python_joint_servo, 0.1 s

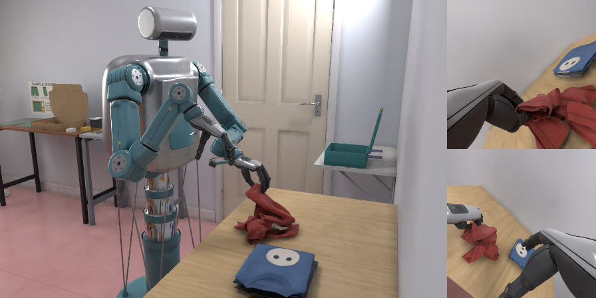R joints 20 26 -2 142 26 -114 24, 395 -262 270, 0 0 -100, 100 0 0, 96, tips 15 -12 123, 21 106 124, 4 106 125. L joints 46 4 -82 89 -19 -74 80, 485 -84 120, 40 -7 -91, -90 15 -41, 1, tips 16 -42 122, 21 -59 125, 5 -57 124. Torso joints 360. Base. Camera 901 -1299 580, -40 88 -24, 91 42 0
right.servo_j([0.341, 0.459, -0.039, 2.479, 0.448, -1.991, 0.418])
right.gripper.move(0.096)
right.move_thumb(0.015, -0.012, 0.123)
right.move_index(0.021, 0.106, 0.124)
right.move_middle(0.004, 0.106, 0.125)
left.servo_j([0.795, 0.068, -1.438, 1.546, -0.332, -1.289, 1.396])
left.gripper.move(0.001)
left.move_thumb(0.016, -0.042, 0.122)
left.move_index(0.021, -0.059, 0.125)
left.move_middle(0.005, -0.057, 0.124)
torso.move(0.360)
base.move(0.000, 0.000, 0.000)

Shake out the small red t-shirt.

right.servo_j([0.345, 0.459, -0.039, 2.480, 0.449, -1.995, 0.419])
left.servo_j([0.840, 0.106, -1.420, 1.647, -0.302, -1.335, 1.359])
left.gripper.move(0.000)
left.move_thumb(0.018, -0.065, 0.111)
left.move_index(0.020, -0.040, 0.117)
left.move_middle(0.005, -0.050, 0.121)
torso.move(0.359)
